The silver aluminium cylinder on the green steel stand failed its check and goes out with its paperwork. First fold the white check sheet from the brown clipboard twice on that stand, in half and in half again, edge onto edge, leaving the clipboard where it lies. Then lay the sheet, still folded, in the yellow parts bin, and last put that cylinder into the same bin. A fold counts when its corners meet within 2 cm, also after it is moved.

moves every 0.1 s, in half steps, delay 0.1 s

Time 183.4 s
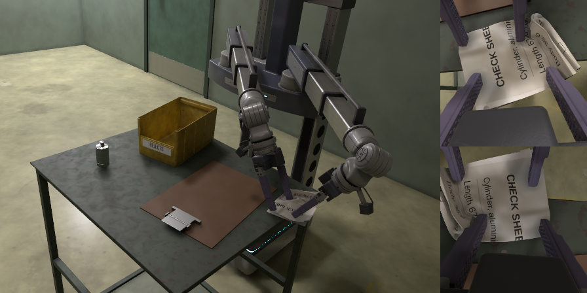C528 R552654464537586465431500428064e528600511 L566653460461584537568500573078e589600462

R511500490 L517504481
R511500490 L514502485499500496500
L507502491
hold
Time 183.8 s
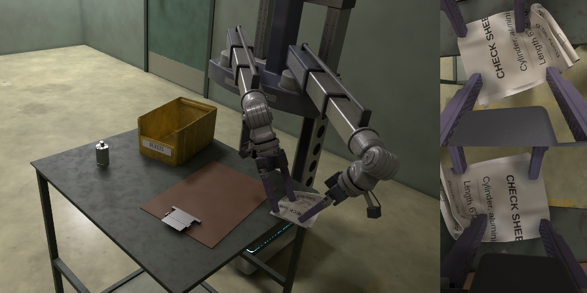C528 R554654462537586465431500428064e529600509 L569654456463586536568499573078e592600459

L499500498
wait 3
L498504501497500497500
L498508501494500494500
L498514501490500489500
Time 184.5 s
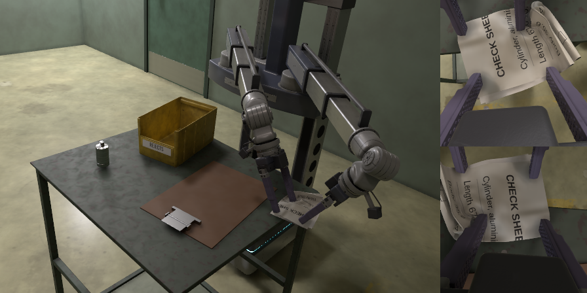C528 R554654462537586465431500428064e529600509 L569654456463586535568499573078e591600459

L498518501487500486500
L498518501486500484500
L498516501486500484500
L498516501484500484500
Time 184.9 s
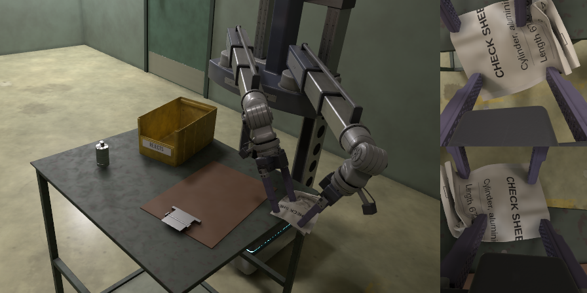C528 R554654462537586465431501428064e530600509 L569658456471592528568499573078e587600464

L497514503484500484500
L497512503484500484500
L495510504486502484500
L495508504487502486500
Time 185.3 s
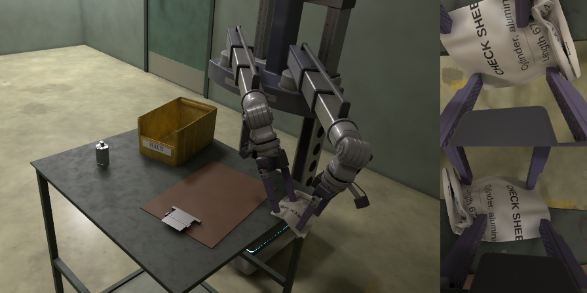C528 R554654462537586465431501428064e530600509 L569661456482597517568500573078e581600470

L495506504487500486500
L496504506484498484500
L494504506484500484500
L494500506487500488500
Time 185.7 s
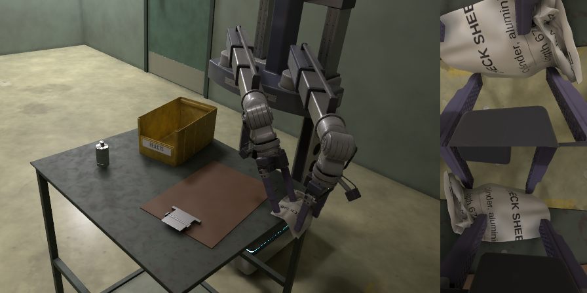C528 R554654462537586465431501428064e530600509 L568663457493599508568499573078e574600477

L495500504490500491500
hold
hold
hold
